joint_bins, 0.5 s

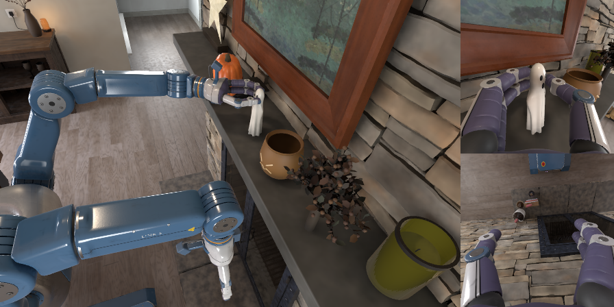R joints 162 1 79 1 -81 -89, 548 -225 1338, 0 3 -100, 3 100 3, 120, tips 0 -69 146, 12 67 147, -12 67 147. L joints 157 0 75 103 -37 -16, 762 93 1560, 82 -58 2, -58 -82 0, 21, tips 0 19 145, 12 -18 146, -12 -18 147. Torso joints 833. Camera 459 -492 1963, 27 67 -69, 94 -34 4

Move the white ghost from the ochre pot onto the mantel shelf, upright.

132 155 124 151 133 163 173 128 135 128 128 115 128 128 115 128 143 136 148 127 125 120 135 128 151 129 128 107 129 128 106 129 128
